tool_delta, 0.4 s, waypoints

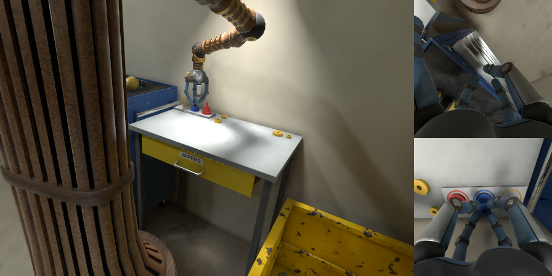R -33 401 1428, 0 100 0, -22 0 98, 27, tips 0 -21 179, 25 0 178, 0 26 178, -22 0 179. L -556 309 1241, 0 100 0, -43 0 -90, 20, tips 0 14 179, 140 0 161, 0 -26 179, -45 0 179. Base. Camera 1342, 3 41 91, 100 -8 0

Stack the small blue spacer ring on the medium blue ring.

R500500512500499499486t500510494i486499493m501485493r514499493 L500500500t500500500i500500500m501500500r500500501 B500500500
